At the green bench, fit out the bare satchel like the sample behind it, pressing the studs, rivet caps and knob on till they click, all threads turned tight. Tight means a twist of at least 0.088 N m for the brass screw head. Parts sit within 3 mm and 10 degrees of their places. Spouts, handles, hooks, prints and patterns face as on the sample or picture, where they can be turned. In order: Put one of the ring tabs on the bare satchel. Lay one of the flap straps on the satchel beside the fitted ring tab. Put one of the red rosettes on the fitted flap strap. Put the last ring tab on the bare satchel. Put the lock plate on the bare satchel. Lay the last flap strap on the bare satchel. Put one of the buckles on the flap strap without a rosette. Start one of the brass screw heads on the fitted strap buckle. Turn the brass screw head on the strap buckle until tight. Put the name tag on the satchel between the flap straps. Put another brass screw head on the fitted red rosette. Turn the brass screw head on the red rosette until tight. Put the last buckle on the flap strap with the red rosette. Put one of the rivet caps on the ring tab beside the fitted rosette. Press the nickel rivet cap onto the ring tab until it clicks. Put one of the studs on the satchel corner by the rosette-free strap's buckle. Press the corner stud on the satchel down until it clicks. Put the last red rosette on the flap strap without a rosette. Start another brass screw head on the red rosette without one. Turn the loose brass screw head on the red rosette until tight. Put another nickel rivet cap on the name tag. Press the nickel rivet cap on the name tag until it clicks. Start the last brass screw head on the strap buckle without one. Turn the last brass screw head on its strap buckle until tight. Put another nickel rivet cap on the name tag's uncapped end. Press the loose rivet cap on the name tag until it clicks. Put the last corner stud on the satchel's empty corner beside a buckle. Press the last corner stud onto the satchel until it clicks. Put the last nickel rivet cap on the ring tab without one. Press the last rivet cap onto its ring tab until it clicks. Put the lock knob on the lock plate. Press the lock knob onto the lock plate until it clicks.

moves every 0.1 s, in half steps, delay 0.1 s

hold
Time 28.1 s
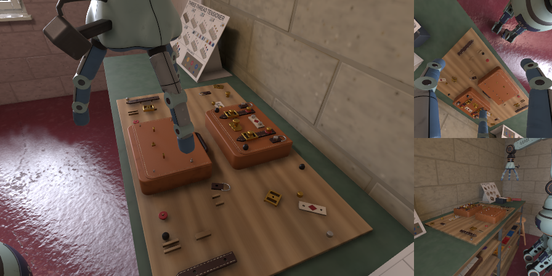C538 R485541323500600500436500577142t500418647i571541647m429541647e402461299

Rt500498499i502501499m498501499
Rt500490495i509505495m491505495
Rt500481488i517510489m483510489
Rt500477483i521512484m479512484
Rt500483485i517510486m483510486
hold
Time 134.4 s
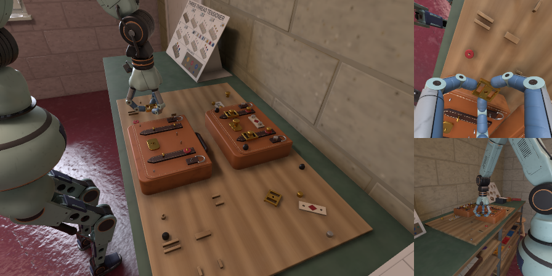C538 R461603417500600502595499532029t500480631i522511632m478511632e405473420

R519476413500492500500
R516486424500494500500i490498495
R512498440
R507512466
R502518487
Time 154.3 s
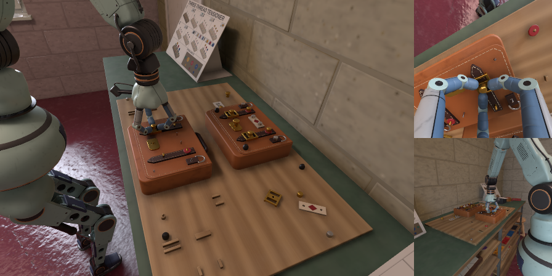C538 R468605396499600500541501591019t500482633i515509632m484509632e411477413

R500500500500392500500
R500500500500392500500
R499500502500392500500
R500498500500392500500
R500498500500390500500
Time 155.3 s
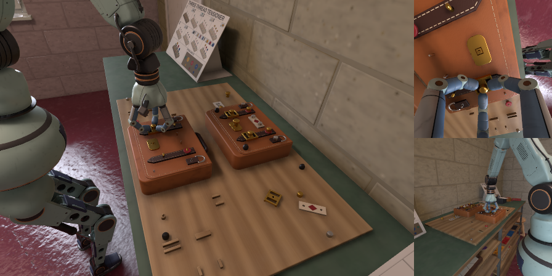C538 R468605396499600500412500548019t500482633i515509632m484509632e411477413

R500500500500508500500t500505500i496498500m504498500
R500500500500514500500
R500500500500520500500t500505500i496498500m504498500
R500500500500528500500t500504500i499500500m504498500
R500500500500544500500t500499500m504498500
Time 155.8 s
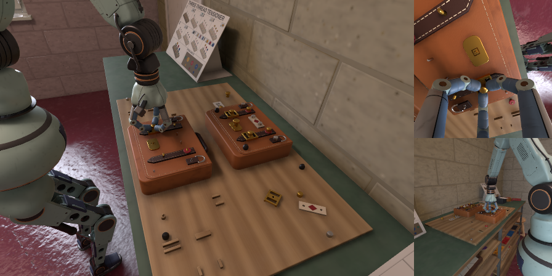C538 R467605396500600500419500558011t500487633i512507633m488507632e411477413

R500500500500562500500t500501498i497498498m502499498
R500502500500582500500t500504496i492496495m505497495
R500502500500594500500t500508495i489494492m508495493
R500500500500602500500t500508495i489494492m509494493
R500498500500604500500m509495494
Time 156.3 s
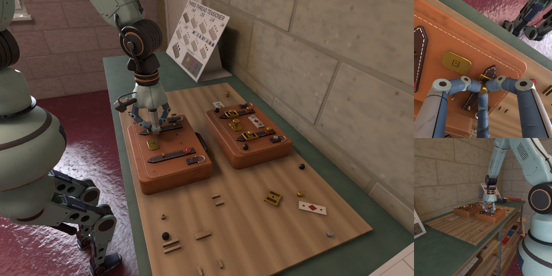C538 R468605396500600500485500599008t500488632i511506632m490506631e411477413

R500498500500606500500t500507496
R499498502500606500500
R499498502500604500500
R500498500500604500500
R500498500500604500500
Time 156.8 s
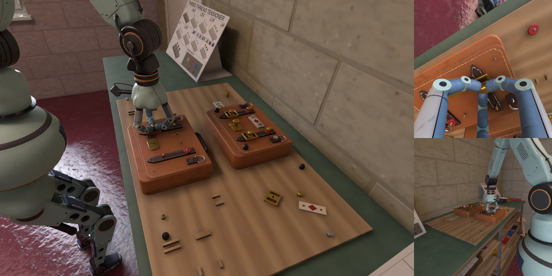C538 R467605396500600500574500568008t500488632i511506632m490505631e411477413

R502498501500606500500
R502498501500606500500
R502498501500604500500
R502498501500604500500
R502498501500606500500
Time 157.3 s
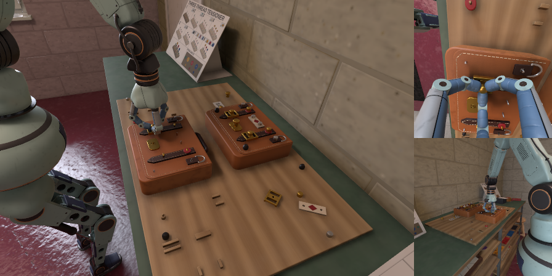C538 R467605396499600500597501477008t500488632i511506632m489505632e411477413

R502498501500606500500
R502498501500604500500
R502498501500606500500
R502498501498606499500
R503498499498604499500
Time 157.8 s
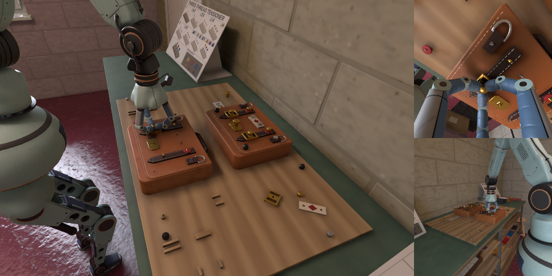C538 R467605396499600500543500410008t500488632i511506632m489505632e411477413

R503498499500604500500
R503498499500604500500
R503498499500604500500
R503498499498604499500
R501498498498606499500
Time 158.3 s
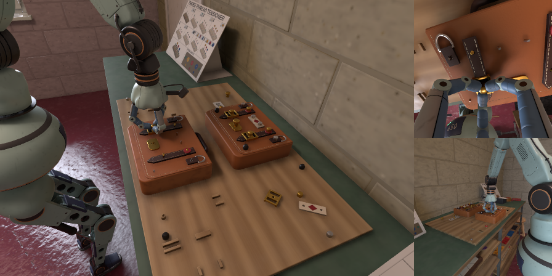C538 R467605396499600500450500413008t500488632i511506632m489505632e411477413

R501498498500606500500i491493493m510496493
R501498498500604500500
R501498498500606500500
R500498500500598500500
R500498500500562500500
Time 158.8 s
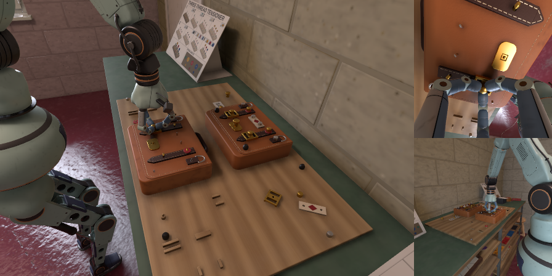C538 R467605396499600500400499493008t500488632i511506632m490506632e411477413

hold
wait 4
R499496497
hold
R500496500
hold
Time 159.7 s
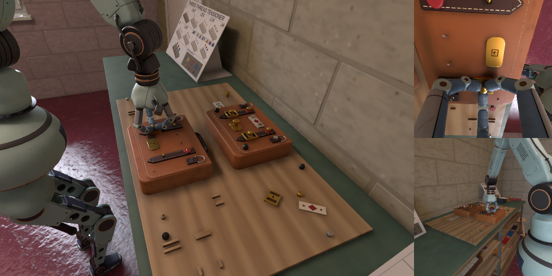C538 R467605396499600500401499511008t500488632i511506632m490506632e411477413

hold
R498496499500494500500t500503498i495497497m505498497
R498496499500484500500t500499500i499500500m501500500
R498496499500468500500t500498500i502501500m498501500
R501498498500452500500t500496499i504502499m497502499
R501500498500426500500m497502499
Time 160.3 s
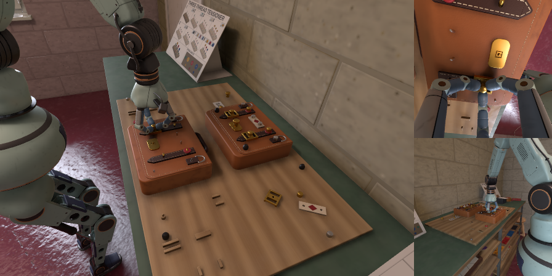C538 R467604396500600500400500494012t500486633i513507633m487507633e411477413

R500500500500404500500
R499500502500394500500t500499500
R500500500500392500500
R500500500500392500500t500499501
R500500500500392500500m499501501
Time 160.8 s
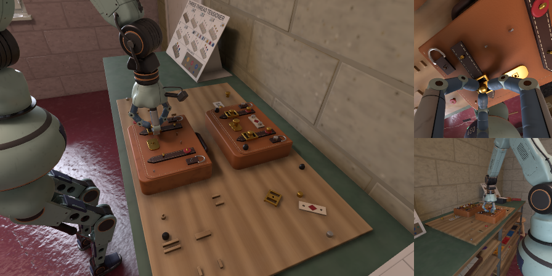C538 R467604396500600500453499412018t500483632i516508632m485508632e411477413

R500500500500394500500
R500500500500394500500
R500500500500394500500i500501501
R500500500500392500500
R500500500500392500500
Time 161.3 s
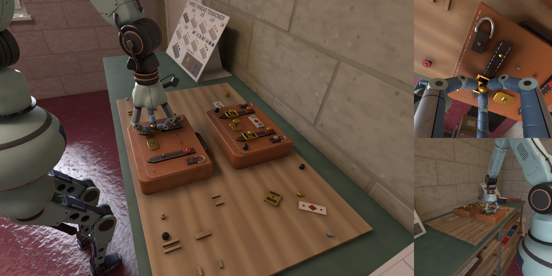C538 R468604396500600500539500408020t500483633i516509632m484509633e411477413

R500500500500392500500
R500500500499392502500
R500500500499392502500
R500500500500392500500
R500500500500392500500
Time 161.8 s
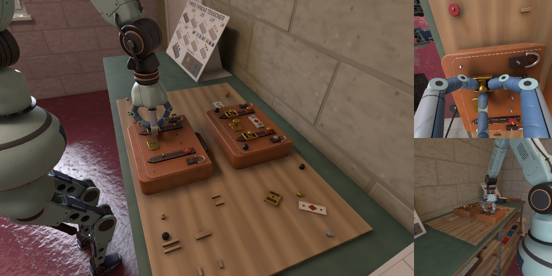C538 R468604396500600500600500493020t500483633i516509633m484509633e411477413

R500500500500392500500
R500500500500392500500
R500500500500392500500
R500500500499392502500
R500500500499390502500
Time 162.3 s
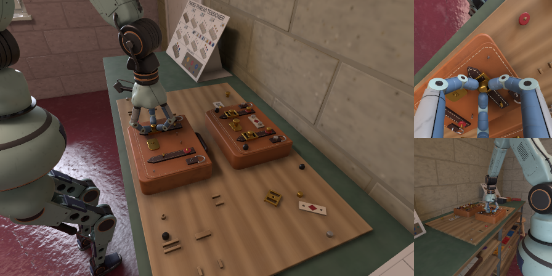C538 R467604396500600500559500581020t500483633i516509633m484509633e411477413

R500500500500392500500
R500500500500392500500
R500500500500392500500
R500500500500394500500
R500500500500392500500
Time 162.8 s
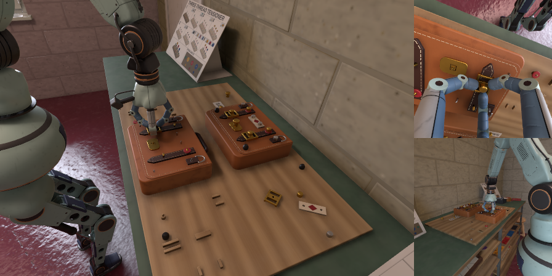C538 R467604396500600500464500593020t500483633i516509633m484509633e411477413

R500500500500392500500
R500500500500398500500
R500500500500436500500
hold
hold
